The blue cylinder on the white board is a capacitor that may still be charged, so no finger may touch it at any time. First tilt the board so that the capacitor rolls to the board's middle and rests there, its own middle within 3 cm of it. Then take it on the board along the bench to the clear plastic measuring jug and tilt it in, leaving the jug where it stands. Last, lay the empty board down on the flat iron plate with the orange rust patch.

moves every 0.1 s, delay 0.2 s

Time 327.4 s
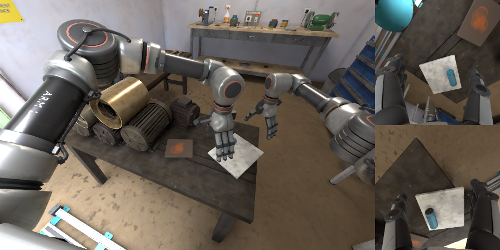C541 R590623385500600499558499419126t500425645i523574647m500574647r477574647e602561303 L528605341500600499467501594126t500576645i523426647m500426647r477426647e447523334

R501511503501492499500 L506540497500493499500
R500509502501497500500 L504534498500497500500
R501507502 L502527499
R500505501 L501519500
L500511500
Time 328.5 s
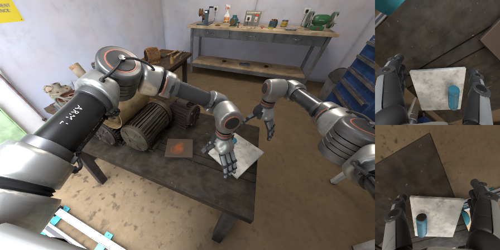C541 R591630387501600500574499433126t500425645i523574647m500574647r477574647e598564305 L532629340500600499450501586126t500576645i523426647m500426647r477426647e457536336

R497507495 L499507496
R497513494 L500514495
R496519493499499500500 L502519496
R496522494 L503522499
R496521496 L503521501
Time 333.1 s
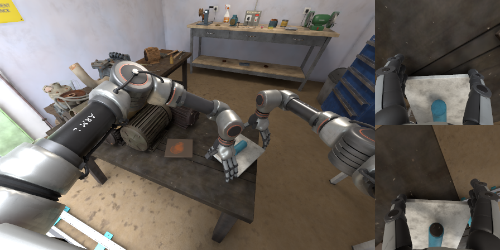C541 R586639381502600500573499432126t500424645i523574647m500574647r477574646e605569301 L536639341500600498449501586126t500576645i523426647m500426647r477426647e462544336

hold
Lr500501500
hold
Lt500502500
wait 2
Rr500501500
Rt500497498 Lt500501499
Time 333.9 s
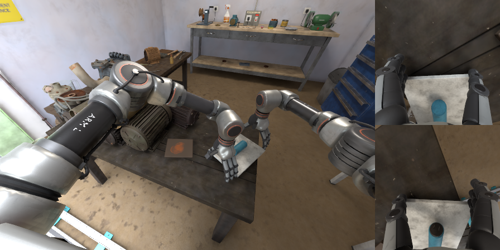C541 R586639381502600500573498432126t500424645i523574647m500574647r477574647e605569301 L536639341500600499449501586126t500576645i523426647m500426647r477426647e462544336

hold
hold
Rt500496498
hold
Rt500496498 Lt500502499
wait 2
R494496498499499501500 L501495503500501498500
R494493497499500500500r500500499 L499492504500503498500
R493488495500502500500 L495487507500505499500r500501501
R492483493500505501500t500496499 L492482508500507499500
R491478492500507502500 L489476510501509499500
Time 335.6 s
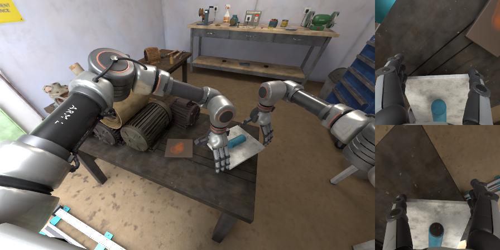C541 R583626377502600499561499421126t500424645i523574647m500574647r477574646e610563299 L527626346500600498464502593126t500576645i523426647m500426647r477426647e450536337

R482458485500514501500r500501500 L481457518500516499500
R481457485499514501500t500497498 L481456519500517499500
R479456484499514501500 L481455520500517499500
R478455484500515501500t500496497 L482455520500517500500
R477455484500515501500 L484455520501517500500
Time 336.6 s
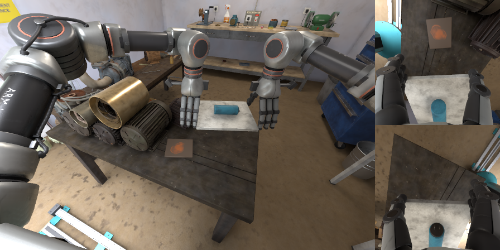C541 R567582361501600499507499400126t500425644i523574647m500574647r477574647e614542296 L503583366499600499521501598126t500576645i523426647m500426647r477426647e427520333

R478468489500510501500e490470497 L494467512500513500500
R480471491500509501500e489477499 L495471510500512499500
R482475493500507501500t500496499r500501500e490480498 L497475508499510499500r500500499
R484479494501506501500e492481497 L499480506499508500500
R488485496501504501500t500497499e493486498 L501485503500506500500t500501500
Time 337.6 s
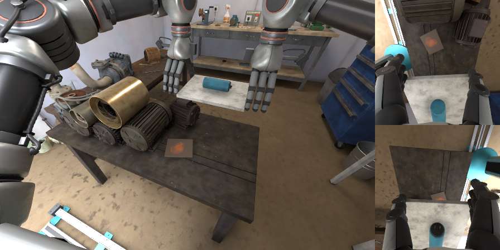C541 R554558353500600498475498403126t500424645i523574647m500574647r477574647e608521294 L494558377500600499551501586126t500576645i523426647m500426647r477426646e428514330

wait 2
Lt500503499r500501501
B501503500
Lr500502500 B501507500
B502512500
B504517500
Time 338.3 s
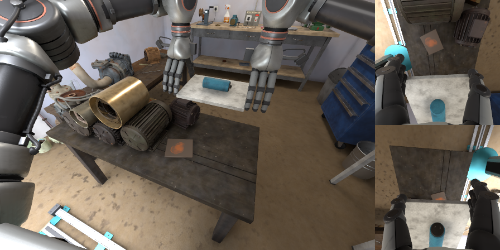C541 R553558353500600499475499403126t500424645i523574647m500574647r477574647e607521294 L494558377499600500551501586126t500575645i523426647m500426647r477425647e428514330

B504523500
B504528500
Rr500500499 B506532500
B507536500
Rt500497499r500501499 B507541500
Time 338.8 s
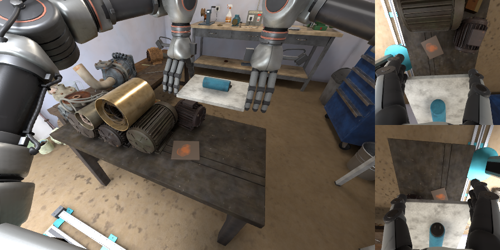C541 R553558353500600499475499403126t500424645i523574647m500574647r477574647e607521294 L494558377499600499551501586126t500576645i523426647m500426647r477426647e427514330

B508545500
B508548500
Rr500501500 B509552501
Rt500497499 B510556501
B510559500
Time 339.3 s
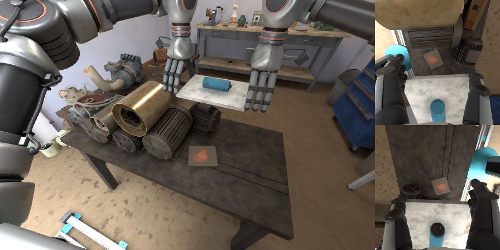C541 R553558353500600499475499403126t500424645i523574647m500574647r477574646e608521294 L494558377499600499551501586126t500576645i523426647m500426647r477426646e428514330

B511561500
B512564500
Lr500500501 B512567500
B512568500
B512569500
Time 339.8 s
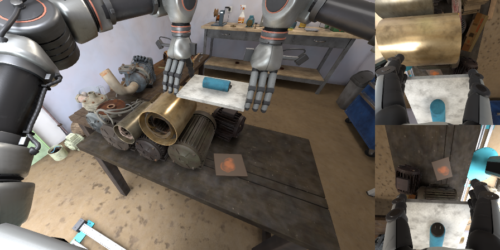C541 R553558353500600499475499403126t500424645i523574647m500574647r477574646e608521294 L494558377499600499551501586126t500576645i523426647m500426647r477426646e428514330

Lr500501500 B512571500
B513572500
B513572501
Rr500501500 B513572501
R496498500 B513572500
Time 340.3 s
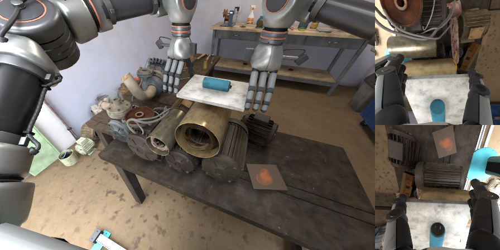C541 R553558353500600499475499403126t500424645i523574647m500574647r477574646e608521294 L494558377499600499551501586126t500575645i523426647m500426647r477426647e428514330

Lr500501500 B512572500
B513570500
B513569500
B512567500
Rt500497498 B512565500
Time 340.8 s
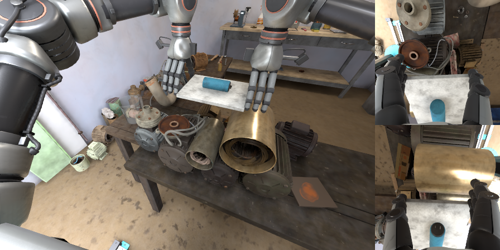C541 R554558353500600499475499403126t500424645i523574647m500574647r477574647e608521294 L494558377499600499551501586126t500575645i523426647m500426647r477426647e428514330

B511563501
Rt500497498 B510561501
B510557500
B510554500
B509551500
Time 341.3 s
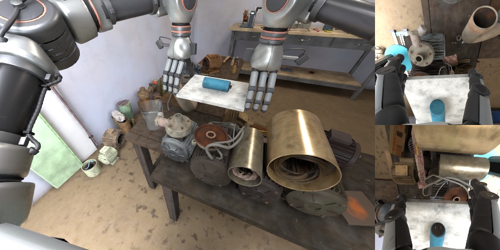C541 R554558353500600499475499403126t500425645i523574647m500574647r477574647e608521294 L494558377499600499551501586126t500575645i523426647m500426647r477426646e428514330

Lt500503498 B509547500
B508542500
B507538500
Lt500503499 B506534500
B505530500
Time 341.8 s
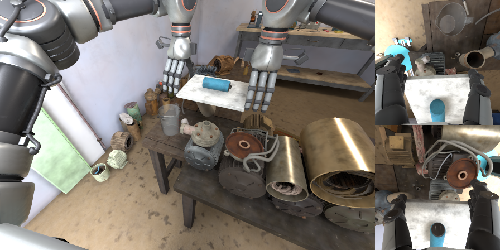C541 R554558353500600499475499403126t500424645i523574647m500574647r477574647e608521294 L494559377500600499551501586126t500576645i523426647m500426647r477426646e428514330

B505525500
B504520500
Rr500500499 B502515500
Lt500502499 B501509500
Rr500501499
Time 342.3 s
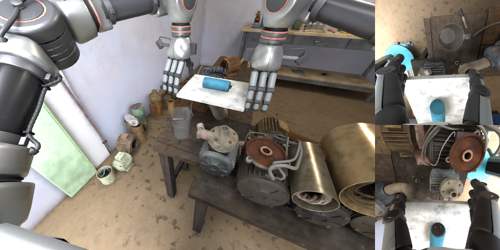C541 R554558353500600499475499403126t500424645i523574647m500574647r477574647e608521294 L494559377500600499551501586126t500576645i523426647m500426647r477426646e428514330

hold
hold
hold
Rt500497499
Rr500501500
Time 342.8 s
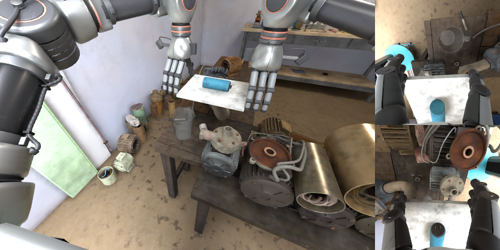C541 R553558353500600499475499403126t500424645i523574647m500574647r477574646e607521294 L494558377499600499551501586126t500576645i523426647m500426647r477426646e428514330

hold
hold
hold
R493498501 L501498497r500501501
R489498502501499500500t500498499 L497498498501501499500
R483499502 L492499500501502499500
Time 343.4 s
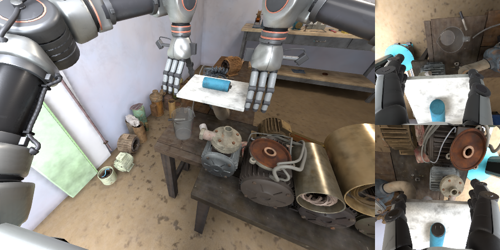C541 R553558353500600499475499403126t500424645i523574647m500574647r477574646e607521294 L494558377499600499551501586126t500576645i523426647m500426647r477426646e427514330

R477500503 L487499501
R472501503500501501500 L482500503499503500500
R467502502500502501500 L478502505499504500500
R464504501500503501500t500497499 L476505507499506499500r500501500
R461506500500504501500 L475506509500507499500
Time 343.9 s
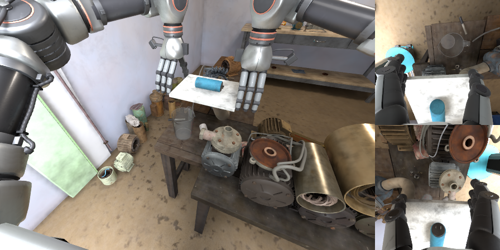C541 R546559353501600499474499404126t500425645i523574647m500574647r477574646e602521297 L487559379499600500552501585126t500576645i523426647m500426647r477426647e422514329

R459510499500506501500 L475509510500508499500
R459513499501507501500 L476512511500510500500
R459516498501508501500r500501500 L477516512500511500500
R460519497500508501500 L479520511500511500500
R461523498500508501500 L480523510499510499500
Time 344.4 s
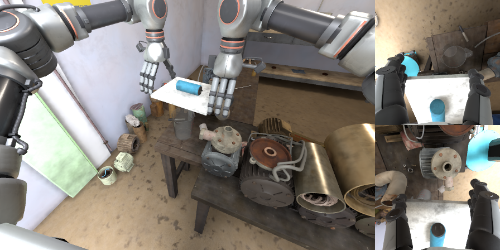C541 R527564353500600499463499407126t500425645i523574647m500574647r477574646e590522302 L471564385499600499562501578126t500576645i523426647m500426647r477426647e412519329

R464526499501507501500t500497498 L482525509499509499500
R468528500501505501500 L484528507500508500500
R471530501501504502500 L486530505500506500500
R476530502t500496498 L488531503500504500500e490511499
R479531503501500501500r500499500 L489531501500503500500
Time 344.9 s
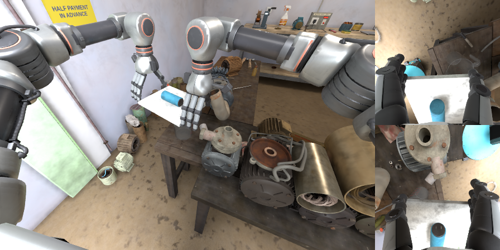C541 R509578351500600498449498414126t500425645i523574647m500574647r477575647e577528307 L459578391499600499573502568126t500576645i523426647m500426647r477426647e405527330

R483530503 L491529499
R486528503 L493528498
R488524503 L496524498
R491520503 L498520498
R493514502 L500514498
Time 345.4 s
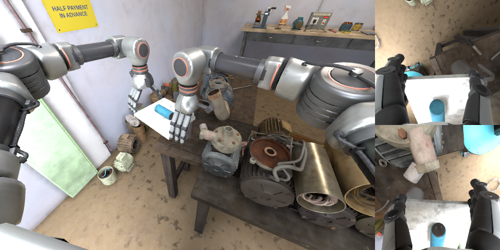C541 R500595352500600498446498416126t500424645i523574647m500574647r477574647e571537310 L451595393498600499575502566126t500576645i523426647m500426647r477426647e400534329

R494508502 L502508497t500502500
L503503497500501499500
Lr500500499
R497498502501499500500
Rt500497499
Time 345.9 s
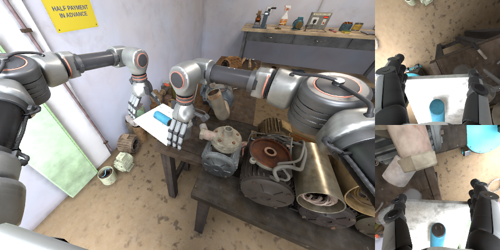C541 R497602352500600498446498416126t500424645i523574647m500574647r477574647e569541310 L449602394499600500575501566126t500576645i523426647m500426647r477426647e398537329

Lt500502498
Lt500501498r500500501
Lr500500501
R497498502500499502500 L505498497498502500500
R497498502499499502500 L505499497497502501500
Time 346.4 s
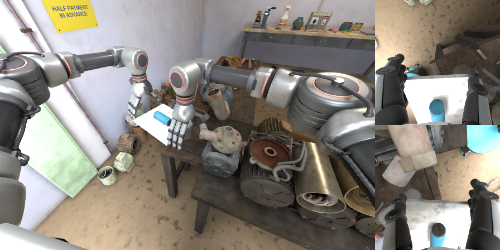C541 R497602352500600498446498416126t500424645i523574647m500574647r477574647e569541310 L449602394499600500575501566126t500575645i523426647m500426647r477426646e398537329

R498498503499499502500 L505499498
R497498503499499503500 L505498498498501501500
L504498497t500503499
Rr500501500 L504498497499502500500
hold
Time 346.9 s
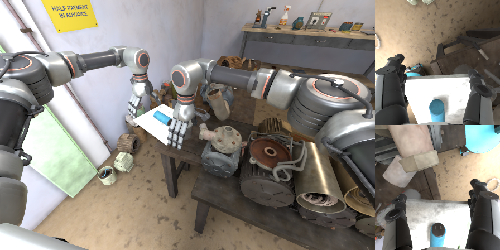C541 R497602352498600496446495416126t500424645i523574647m500574647r477574647e569542311 L449602394497600497575505566126t500575645i523426647m500426647r477425647e400537330

Lr500501500
L505499497
hold
hold
Lt500502500
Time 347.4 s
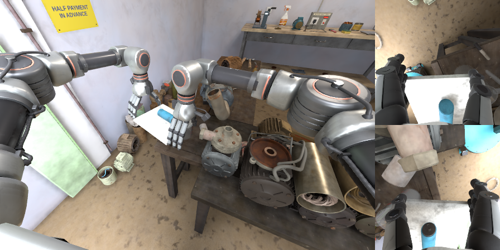C541 R497602352497600495446494416126t500424645i523574647m500574647r477574647e569542311 L449602394496600496575505566126t500576644i523426647m500426647r477426647e401537331

Rt500498499
L505498497
hold
Rr500500499
hold
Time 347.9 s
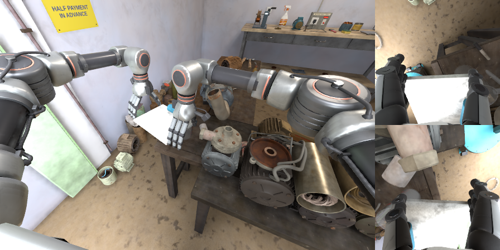C541 R497602352497600495446494416126t500424645i523574647m500574647r477574647e569542311 L449602394496600496575505566126t500576645i523426647m500426647r477426647e400537331

hold
hold
Rt500497498 Lt500502498
hold
R497496502 L505496497
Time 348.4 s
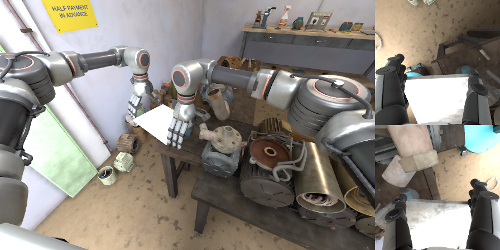C541 R497602352497600495446494416126t500425645i523574647m500574647r477574646e569542311 L449602394496600496575505566126t500576645i523426647m500426647r477426646e401537331

R497489502r500500501 L505489497
R497480502 L505480497
R497470501501499500500 L505470497r500501501
R498462501502499499500r500499500 L505462496501501499500
R499453501503499499500 L506454496502501498500
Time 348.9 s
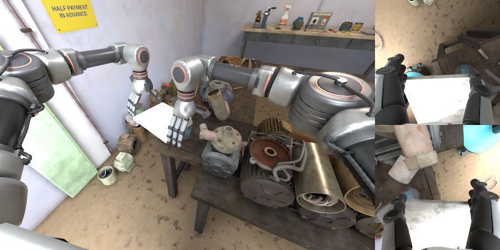C541 R497598352497600495446494416126t500425645i523574647m500574647r477574647e569540310 L449598394496600496575505566126t500575645i523426647m500426647r477426646e401535330

R501450502503496499500t500497499 L506450493501499497500
R508454506502490499500 L504454486501493498500e496477491
R513462511501485500500 L503462481501487499500e492478489
R515472514501482500500 L504472478500485499500
R515480515501481500500 L504480477499484499500r500501500
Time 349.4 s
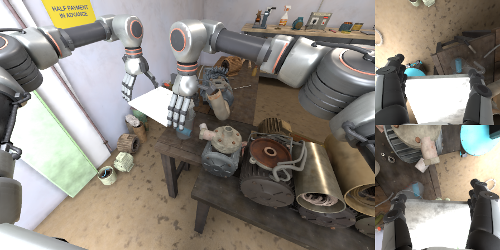C541 R500575353500600498451498413126t500424644i523574647m500574647r477574647e568527307 L449575392499600499571501570126t500575644i523426647m500426647r477426647e399526327

R514485515501481501500 L506484476499483499500
R513487515500480501500 L507486475500483499500t500503500
R513488515500480501500t500498500 L510489473500483499500
R512490514501481500500r500501500 L511490473499483499500
R511492514501481500500 L513491474499483499500
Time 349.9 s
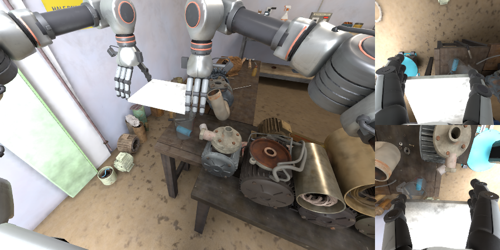C541 R511565361500600498486498401126t500424644i523574647m500574647r477573647e570524306 L449565379499600500541500591126t500576645i523426647m500426647r477426647e392520320

R510493514500480501500 L516492473500483499500
R510493513500480501500 L518493473500483499500t500502498
R509494512500481500500 L521493473499483499500e502489495
R509495511500481500500t500498498 L523494472499483499500
R510495510501480501500 L526494472500483499500
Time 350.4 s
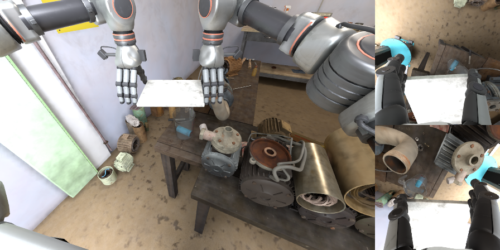C541 R519561368500600499517499402126t500424646i523574647m500574647r477574647e569524306 L455562366500600500511500599126t500575646i523426647m500426647r477425646e389517317

R510495509501480501500 L529495472500483499500r500502501
R511496507500480500500 L533495471500483499500
R512496505500480500500t500497498 L536495471500483499500
R513496503500480501500 L540496471500483499500t500504498
R516497501500481501500 L544497470500483499500e529481503
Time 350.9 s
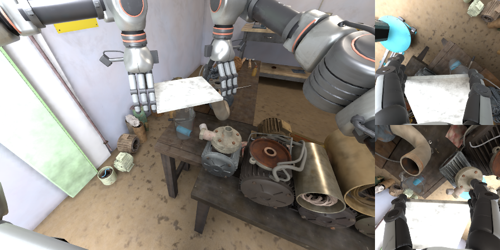C541 R527559375501600499550499413126t500425645i523574647m500574647r477574647e567524306 L467559351500600499477501597126t500575645i523426647m500426647r477426647e393511316

R519498498500482500500 L547497471500485499500r500502500e533480503
R522498494500484500500r500499500 L549497473500487499500r500502500e537482503
R525498491499486501500 L549498475500488499500e540484503
R528498488499488501500 L550498476500491498500e542486503
R529498486500490500500t500498500 L549498478500493498500t500502499
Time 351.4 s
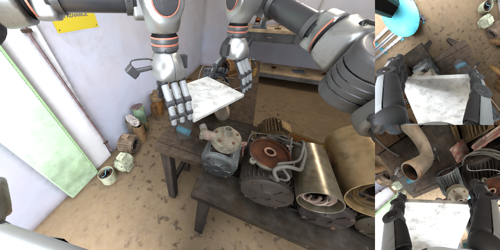C541 R541558375501600500575499434126t500424644i523574647m500574647r477574647e580523305 L492558333499600499446500584126t500576644i523426647m500426647r477427646e413499318

R528498485500493500500 L544499482501496499500
R525498485499495501500 L536499486501498499500
R519499487 L528498491t500502500
R511499490 L520499495r500501501
R503499494 L511499499
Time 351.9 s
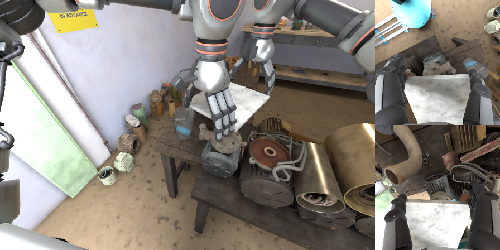C541 R557558370501600500582499443126t500424645i523574647m500574647r477574647e597523300 L513558323499600499437500578126t500576644i523426647m500426647r477427646e432495318

Rt500498499
hold
Lt500502499
Lr500501500
B500499500
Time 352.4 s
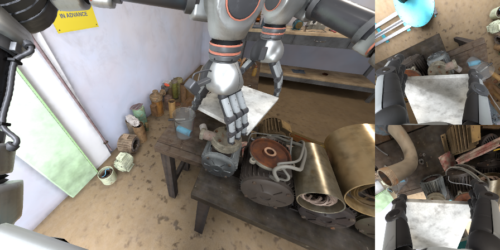C541 R560558368501600500582499443126t500425645i523574647m500574647r477574646e599523299 L517558321500600499437501578126t500576645i523426647m500426647r477426647e434495318

Rr500499501 Lt500502499 B500496501
Rt500497498 Lr500500501 B498490501
B497484502
B497479502
Rt500496498 Lt500502498r500501500 B495474503
B494468504
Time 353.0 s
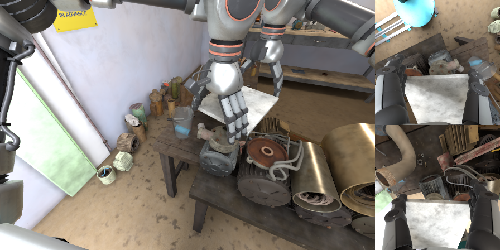C541 R560558368501600500582499443126t500425645i523574647m500574647r477575647e600523299 L517558321500600499437501578126t500576645i523426647m500426647r477426647e434495318

R496498496r500498501 B493463505
B492459505
Rr500498500 Lr500501500 B491455505
Rt500496499 B490450506
B489446507
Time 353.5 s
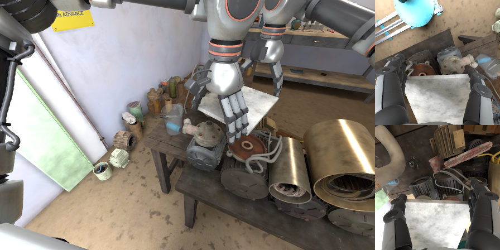C541 R560558368501600500582499443126t500425645i523574647m500574647r477574647e599523299 L517558321500600499437501578126t500576644i523426647m500426647r477426647e434495318

B488443507
Lt500501500 B487440507
B486437508
B485434508
Rt500498499 B484433508
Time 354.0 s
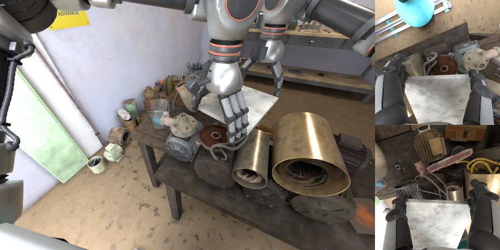C541 R560558368501600500582499443126t500424645i523574647m500574647r477574647e599523299 L517558321500600499437501578126t500576644i523426647m500426647r477426647e434495318

B484431508
Rr500499501 Lr500500499 B483430509
B482430509
Rt500497498r500499501 B482430509
Rt500497498 Lr500500501 B481430508
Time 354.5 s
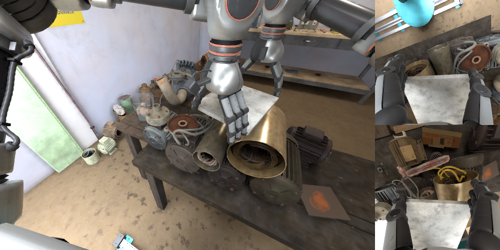C541 R560558368501600500582499443126t500424645i523574647m500574647r477574646e599523299 L517558321500600499437501578126t500575645i523426647m500426647r477426646e434495318

Lt500502500 B480431508
B481432508
B481434508
Rr500498500 L502499503500501499500t500502499r500501500 B481436508
B482438508
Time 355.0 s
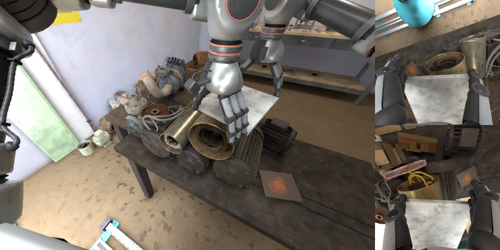C541 R560558368501600500582499443126t500425645i523574647m500574647r477575647e599523299 L517558321500600499437500578126t500576645i523426647m500426647r477426647e434495318

L502499503 B481441508
B482445507
B484448506
B484452506
Rr500498501 Lt500502498 B485456506
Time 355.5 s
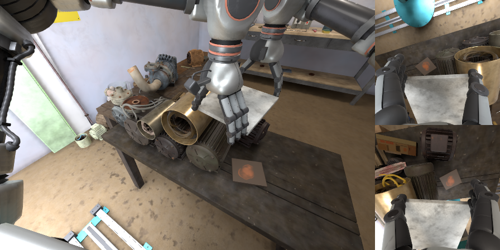C541 R560558368501600500582499443126t500424645i523574647m500574647r477574646e601523298 L517558321500600499437501578126t500576645i523426647m500426647r477426646e436495317

B487460505
B488465504
Rt500496499 B489470504
Lt500502499 B491475503
B493481502
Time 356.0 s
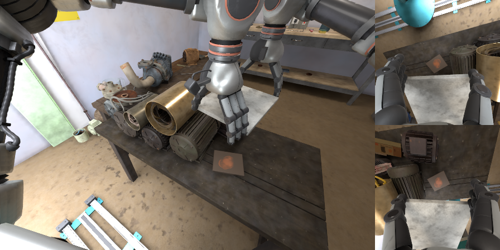C541 R560558368501600500582499443126t500424645i523574647m500574647r477574646e599523299 L517558321500600499437501578126t500576644i523426647m500426647r477426646e433495318

B495486502
Rt500498498 Lt500502500 B497491502
hold
Rr500499501
hold
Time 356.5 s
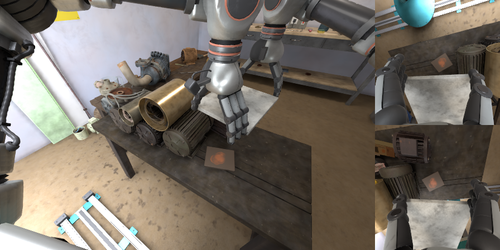C541 R560558368501600500582499443126t500424645i523574647m500574647r477574647e599523299 L517558321500600499437501578126t500576644i523426647m500426647r477426646e433495318

hold
hold
R498504498 L506504502501500499500t500501499
R498511500500497500500 L508511503
R498520501500496501500r500498500 L508520504500499499500
